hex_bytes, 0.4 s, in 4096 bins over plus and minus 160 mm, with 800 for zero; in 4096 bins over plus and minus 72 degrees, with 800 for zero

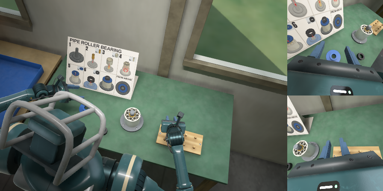R 218 1097 594, 5 61 79, 100 1 -7, 28. L -271 1105 740, 74 55 38, 45 0 -89, 66. Base. Camera 1262, 6 83 55, 100 -7 0

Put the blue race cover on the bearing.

800800800800800800BDE5178ACA4B8907C679D675800800800
